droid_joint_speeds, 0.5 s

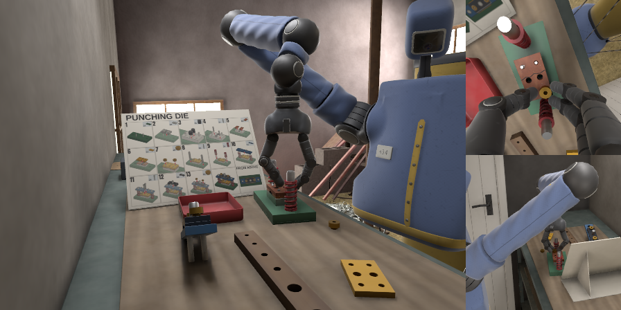R joints 133 23 -107 124 -68 33 51, 557 -4 94, 0 1 -100, -78 63 1, 21, tips 0 -22 176, 15 22 178, -15 21 178. Torso joints 457. Camera 1019 638 281, -43 -89 -15, -90 44 -3

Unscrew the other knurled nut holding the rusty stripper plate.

[-0.04, 0.01, 0.04, 0.01, -0.04, -0.02, 0.68, 1.00, 0.000, 0.022, -0.007, 0.000, -0.019, -0.006, 0.000, -0.019, -0.006, 0.000]
